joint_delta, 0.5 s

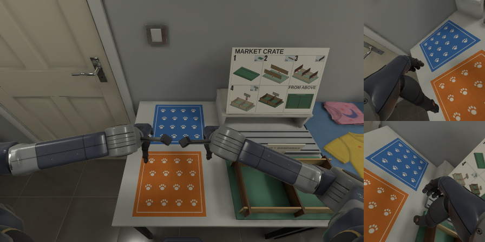R joints 43 52 -94 114 19 -88 67, 449 -93 173, 0 -1 -100, 100 -1 0, 62, tips 15 8 125, 21 85 126, 4 85 125, -13 86 121, -28 88 109. L joints 47 73 -105 117 31 -75 79, 452 128 182, 1 -1 -100, -100 1 -1, 96, tips 15 12 123, 21 -106 124, 4 -106 125, -13 -107 122, -28 -104 102. Torso joints 671. Base. Head 0 50. Camera 112 4 728, 64 0 -77, 0 -100 0

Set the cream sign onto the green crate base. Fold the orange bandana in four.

R501500500501500500500501t500500500i500500500m500500500r500500500l500499500 L499500500500500499500500t500500500i500500500m500500500r500500500l500501500 B503524500
